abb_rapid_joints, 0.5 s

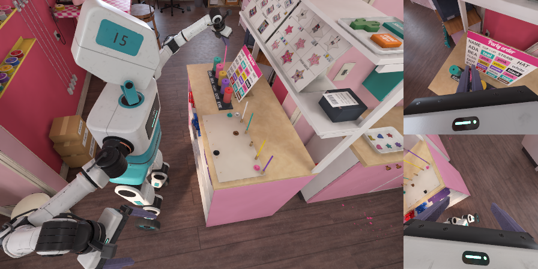R joints 95 127 -49 120 -56 104 -150, 211 -466 1191, 42 19 -89, -33 -88 -34, 128. L joints 92 79 -57 73 -123 95 34, 462 721 1187, 36 44 -82, 78 -62 0, 6. Torso joints 401. Base. Camera 378 -573 1878, -2 61 -80, 100 9 4
T_ROB_R: MoveAbsJ [95.2,126.7,-49.0,119.9,-55.6,104.0,-150.2], vmax, fine, tool0;
T_ROB_R: g_MoveTo 128.0;
T_ROB_L: MoveAbsJ [92.2,79.3,-57.4,72.5,-123.4,95.2,33.9], vmax, fine, tool0;
T_ROB_L: g_MoveTo 6.3;
Set_torso [400.7];
Set_base [0.0,0.0,0.0];

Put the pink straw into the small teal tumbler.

T_ROB_R: MoveAbsJ [95.2,126.7,-49.0,120.0,-55.6,104.0,-150.2], vmax, fine, tool0;
T_ROB_L: MoveAbsJ [92.1,80.1,-57.1,70.8,-124.1,93.8,32.4], vmax, fine, tool0;
T_ROB_L: g_MoveTo 0.0;
